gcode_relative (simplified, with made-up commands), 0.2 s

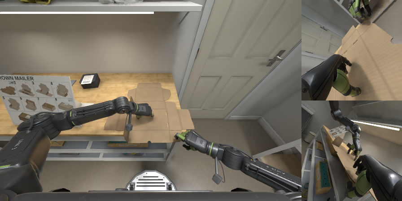R 295 -155 871, 33 47 -82, 46 68 57, 29, tips 16 17 107, 16 77 108, 6 44 74, -10 40 66, -22 39 59. L 449 32 876, 28 4 -96, -19 98 -1, 51, tips 13 0 124, 14 -90 126, 6 -44 74, -10 -41 66, -22 -39 60. Base. Head 0 48. Camera 95 -1 1423, 67 0 -74, 0 -100 0

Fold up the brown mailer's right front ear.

T1 G91 G1 X22.5 Y11.7 Z-8.3 A0.0 B0.0 C0.0 S28.2
T2 G91 G1 X-0.3 Y-0.9 Z-0.9 A0.0 B0.0 C0.0 S36.8
T2 M100 (thumb) -0.1 -1.1 0.0
